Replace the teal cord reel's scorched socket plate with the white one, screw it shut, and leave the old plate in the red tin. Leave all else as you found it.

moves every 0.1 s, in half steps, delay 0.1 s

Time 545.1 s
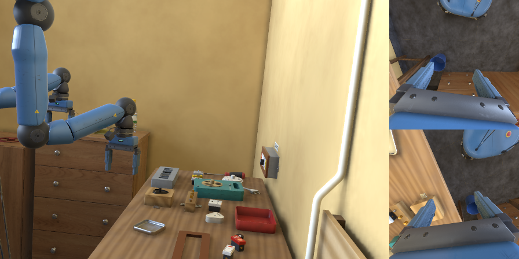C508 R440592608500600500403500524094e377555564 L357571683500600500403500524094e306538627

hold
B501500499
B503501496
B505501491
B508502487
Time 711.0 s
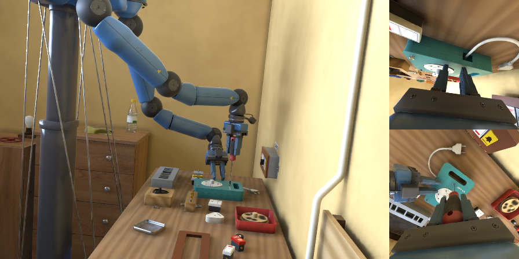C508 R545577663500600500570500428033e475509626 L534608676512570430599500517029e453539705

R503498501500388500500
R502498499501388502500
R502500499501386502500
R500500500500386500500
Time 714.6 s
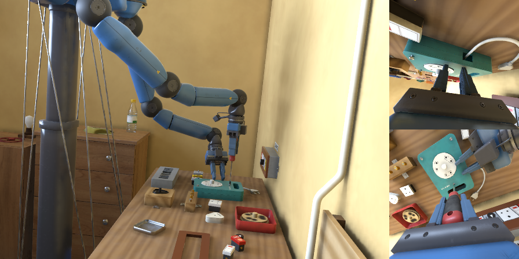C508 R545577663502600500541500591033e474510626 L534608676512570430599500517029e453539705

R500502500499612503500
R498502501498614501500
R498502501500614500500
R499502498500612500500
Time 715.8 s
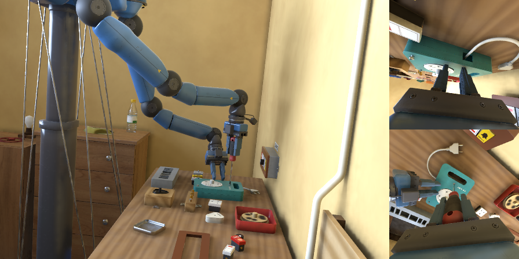C508 R545577663500600500564500423033e475509626 L534608676512570430598500517029e453539705

R500494500500492500500
R500494500498450501500
R501496502498408501500
R503498501501390502500
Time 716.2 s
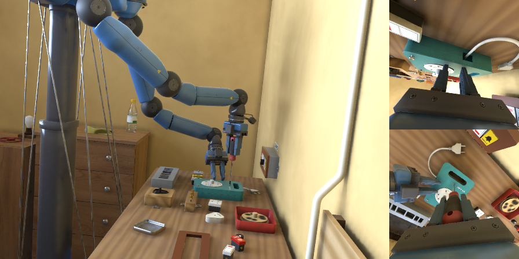C508 R545577663500600499575500434033e475509626 L534608676512570430599500517029e453539705

R502498499501388502500
R502498499500388500500
R501500502500386500500
R501500502500386500500
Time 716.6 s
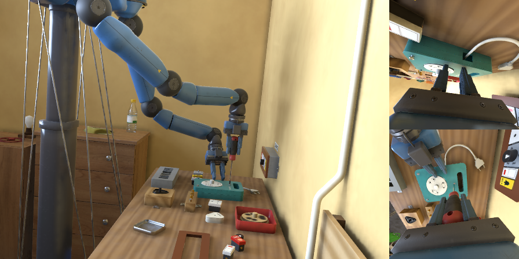C508 R545576663500600499600500502033e475509626 L534608676512570430599500517029e453539705

R500500500500388500500
R500500500500386500500
R500500500500386500500
R500500500500388500500
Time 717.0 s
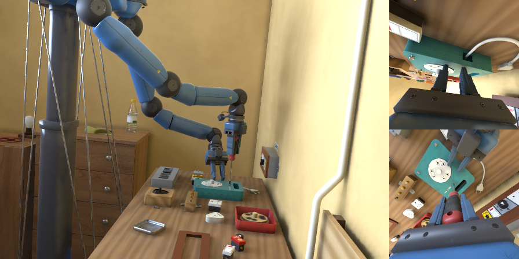C508 R545577663501600499553500585033e474510626 L534608676512570430599500517029e453539705

R500500500501388502500
R500500500501388502500
R500500500500388500500
R500500500500386500500
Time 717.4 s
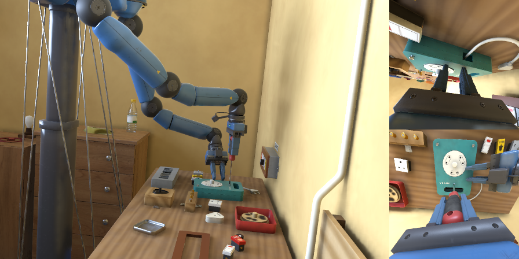C508 R545577663501600500481500598033e474510626 L534608676512570430599500517029e453539705

R500498500500386500500
R500498500500388500500
R501500502500388500500
R501500502500386500500
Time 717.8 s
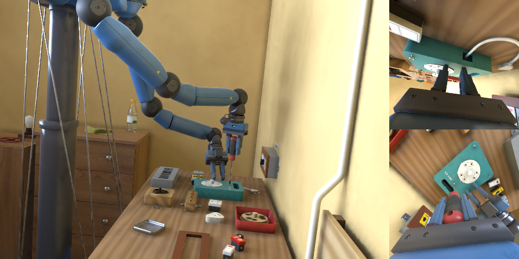C508 R545576663500600501408500539033e474510625 L534608676512570430599500517029e453539705

R500500500499386498500
R500498500499388498500
R500500500500396500500
R500504500500434500500
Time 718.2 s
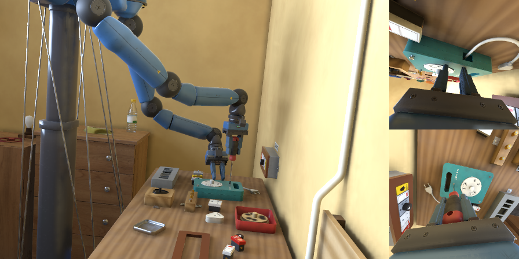C508 R545577663500600501411500455033e474510626 L534608676512570430599500517029e453539705

R500506500500486500500
R500506500500546500500
R500502500500592500500
R500502500500610500500
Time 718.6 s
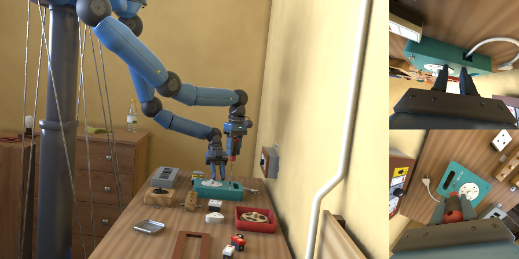C508 R545577663500600501418501443033e475509626 L534608676512570430599500517029e453539705

R500502500498612501500
R502502499499612503500
R501502497501614502500
R499502498500614500500
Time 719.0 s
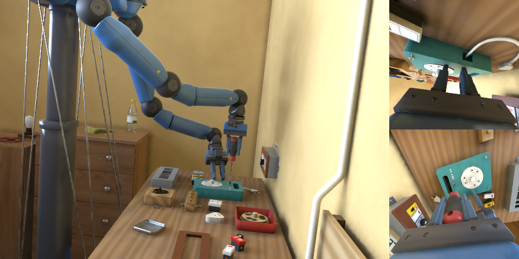C508 R545577663501600501403500525033e475510626 L534608676512570430599500517029e453539705

R500502500498612501500
R500502500498612501500
R499502498500614500500
R499502498500614500500
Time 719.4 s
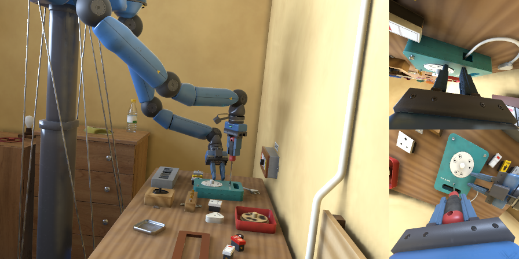C508 R545577663501600500456500590033e474510626 L534608676512570430598500517029e453539705

R499502498501612502500
R500502500499612503500
R500502500498614501500
R497502499500614500500
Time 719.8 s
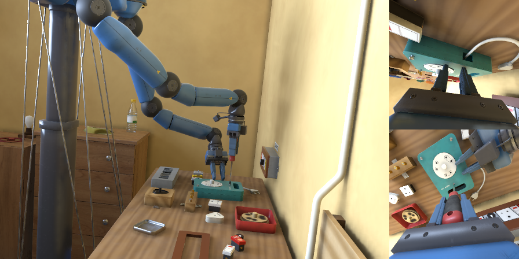C508 R545577663501600500540500591033e474509626 L534608676512570430598500517029e453539705

R499502498500612500500
R500502500501612502500
R500502500501614502500
R500502500500614500500
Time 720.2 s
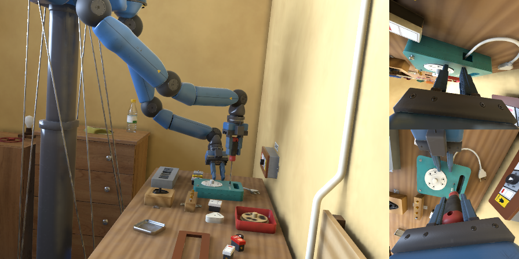C508 R545577663501600499592500538033e475509626 L534608676512570430598500517029e453539705

R500502500500614500500
R500502500500614500500
R500502500500604500500
R500502500500564500500
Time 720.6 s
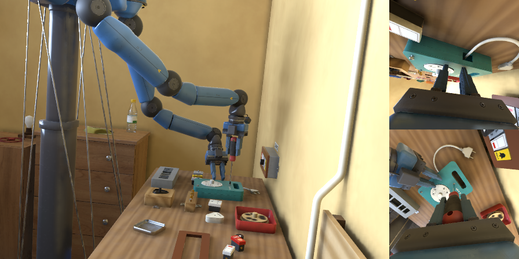C508 R545577663500600499583500444033e475509626 L534608676512570430598500517029e453539705

R500502500500522500500
hold
hold
R500498500
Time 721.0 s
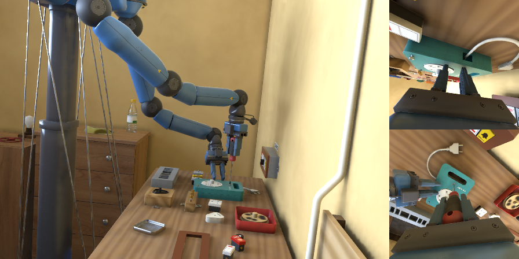C508 R545577663500600500564500423033e475509626 L534608676512570430598500517029e453539705

R500494500500492500500
R500494500499452503500
R502496499499408503500
R501498502500390500500
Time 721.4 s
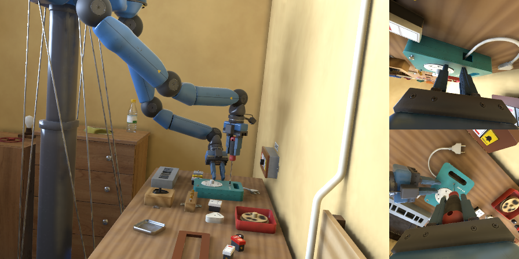C508 R545577663499600499575500434033e475509626 L534608676512570430599500517029e453539705

R501500502502386499500
R500500500500386500500
R502498499500388500500
R502498499500388500500
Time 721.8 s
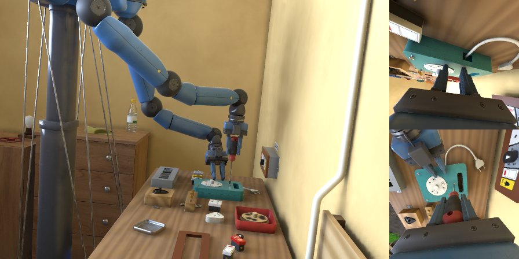C508 R545577663500600499600500503033e475509626 L534608676512570430599500517029e453539705

R502500499500388500500
R501500502500388500500
R501500502500386500500
R500500500500386500500
